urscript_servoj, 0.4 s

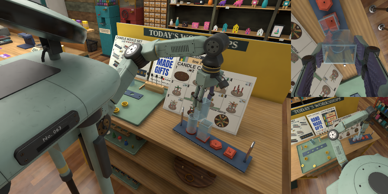R joints 0 119 72 92 59 106 26, 502 -372 227, 0 1 -100, -80 59 1, 49. Torso joints 620. Base. Camera -120 -442 652, 72 40 -56, 48 -88 -2
servoj([-0.0062, 2.0756, 1.2482, 1.6084, 1.0319, 1.8415, 0.4473])
rq_move(151)
set_torso([0.620])
set_base([0.000, 0.000, 0.0000])

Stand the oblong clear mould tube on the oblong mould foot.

servoj([0.2681, 2.0259, 1.3794, 1.4114, 1.1376, 1.8055, 0.2127])
rq_move(172)
